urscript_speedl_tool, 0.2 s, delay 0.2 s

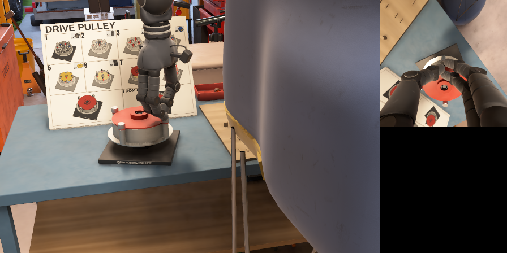R -77 415 1000, 0 100 1, -56 1 -83, 0, tips 0 -8 176, 15 10 177, -15 4 176. Camera 534, -1 42 91, 100 2 0

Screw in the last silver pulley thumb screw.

speedl(in_tool([-0.001, -0.013, 0.002, 0.00, 0.01, 1.83]), a=5)
rq_move(255)
set_thumb([0.000, 0.000, 0.000])
set_index([0.000, 0.000, 0.000])
set_middle([0.000, 0.000, 0.000])
